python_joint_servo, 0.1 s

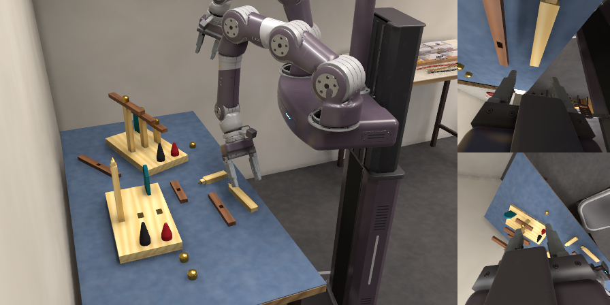R joints 35 14 -9 137 -1 19 76, 353 -397 364, 28 -20 -94, -89 31 -33, 48. L joints -46 63 8 105 -19 36 -3, 264 39 89, -20 49 -85, -93 -37 1, 70. Torso joints 811. Base. Camera 436 1234 845, -9 -87 -48, -99 10 -1
right.servo_j([0.613, 0.239, -0.160, 2.384, -0.014, 0.330, 1.323])
right.gripper.move(0.048)
left.servo_j([-0.806, 1.103, 0.134, 1.826, -0.336, 0.636, -0.059])
left.gripper.move(0.070)
torso.move(0.811)
base.move(0.000, 0.000, 0.000)

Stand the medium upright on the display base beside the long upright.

left.servo_j([-0.807, 1.117, 0.135, 1.813, -0.336, 0.635, -0.058])
left.gripper.move(0.050)
